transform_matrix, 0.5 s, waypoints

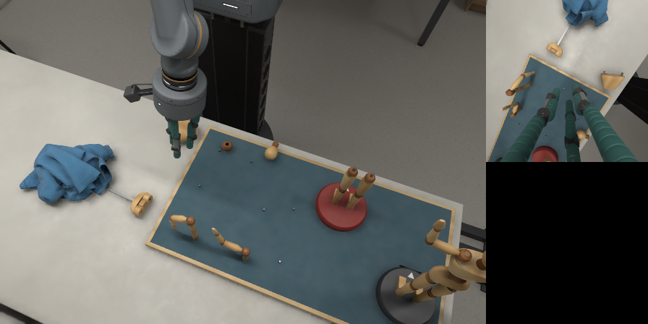R 440 95 186, 14 -8 -99, -35 -93 3, 29. Base. Camera 800 379 891, -46 -17 -87, -36 93 1
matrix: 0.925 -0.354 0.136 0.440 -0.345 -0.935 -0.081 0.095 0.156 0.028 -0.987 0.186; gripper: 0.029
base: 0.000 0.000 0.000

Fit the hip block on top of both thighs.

matrix: 0.341 -0.938 0.065 0.482 -0.938 -0.345 -0.046 0.028 0.066 -0.046 -0.997 0.150; gripper: 0.022
